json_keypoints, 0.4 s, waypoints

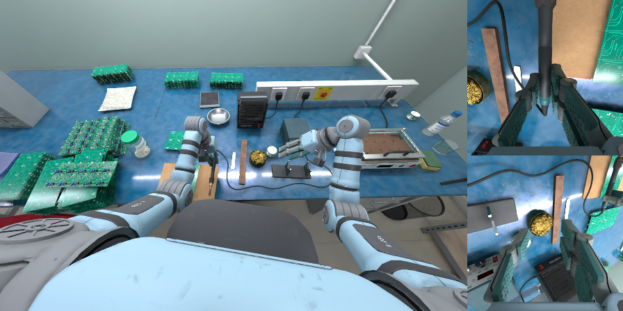R 455 -151 221, 13 49 -86, -6 87 48, 44. L 447 159 111, 1 -17 -99, -10 98 -17, 15. Camera 89 11 733, 54 8 -84, 15 -99 0
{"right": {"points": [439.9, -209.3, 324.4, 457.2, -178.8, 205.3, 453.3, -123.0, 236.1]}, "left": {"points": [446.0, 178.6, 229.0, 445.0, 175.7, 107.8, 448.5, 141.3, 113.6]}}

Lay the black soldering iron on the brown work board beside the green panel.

{"right": {"points": [440.2, -209.3, 324.5, 457.4, -178.9, 205.3, 453.5, -123.1, 236.1]}, "left": {"points": [429.2, 193.2, 170.0, 426.3, 198.6, 49.8, 429.0, 178.8, 50.5]}}
